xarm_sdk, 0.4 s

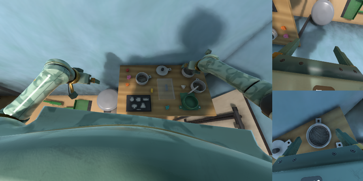R 583 -333 66, 49 -6 -87, -11 -99 0, 110. L 353 309 163, 33 -1 -94, 0 100 -1, 110. Base. Camera 114 7 670, 39 5 -92, 12 -99 0
right.set_servo_cartesian([582.7, -332.9, 66.2, 179.8, -29.3, -6.2])
right.set_gripper_position(850)
left.set_servo_cartesian([352.8, 308.6, 163.0, -179.5, 19.3, -179.8])
left.set_gripper_position(850)
base.move(0.0, 0.0, 0.0)

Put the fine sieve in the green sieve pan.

right.set_servo_cartesian([586.1, -334.4, 62.6, 179.3, -29.9, -6.0])
left.set_servo_cartesian([352.1, 308.5, 162.6, -179.5, 19.4, -179.8])
base.move(0.0, 0.2, 0.0)
